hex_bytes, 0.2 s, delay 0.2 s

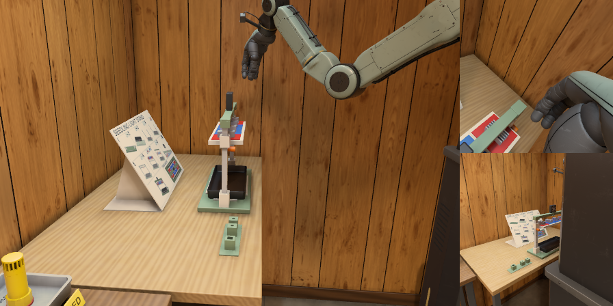R 71 68 1314, -13 99 -4, -18 2 98, 56, tips 20 20 149, 27 94 150, 6 96 150, -16 96 146. Base. Camera 489, 0 27 96, 100 -1 0

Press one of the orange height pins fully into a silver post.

6A48B783181D8E573C7C6800800800800800800800800800800800800800800800
